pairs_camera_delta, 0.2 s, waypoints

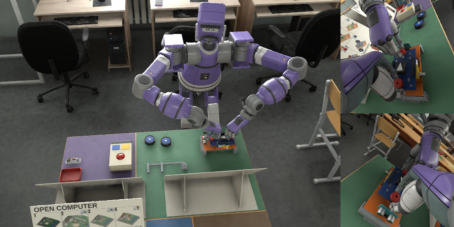R 218 126 1696, 0 71 70, 99 -10 10, 14, tips 15 26 124, 15 67 126, 7 44 67, -10 42 60. L 323 119 1703, 2 71 71, 84 -39 37, 15, tips 16 -26 124, 15 -69 125, 7 -44 66, -10 -42 59. Base. Camera 1363, -1 -71 -70

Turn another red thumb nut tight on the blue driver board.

R: position x=+1 y=+0 z=+0 rotation rx=-0.1 ry=-13.9 rz=-13.7 grip=+1 thumb thumb_x=+0 thumb_y=+0 thumb_z=+0 index index_x=+0 index_y=+1 index_z=+0 middle middle_x=-1 middle_y=+0 middle_z=+5 ring ring_x=+0 ring_y=-1 ring_z=+5 | L: position x=+0 y=+0 z=+0 rotation rx=-0.1 ry=-13.9 rz=-13.7 grip=+1 thumb thumb_x=+0 thumb_y=+0 thumb_z=+0 index index_x=+0 index_y=+1 index_z=+0 middle middle_x=+0 middle_y=+0 middle_z=+2 ring ring_x=+0 ring_y=+1 ring_z=+1 | base forward=+0 left=+0 turn_left=+0.0
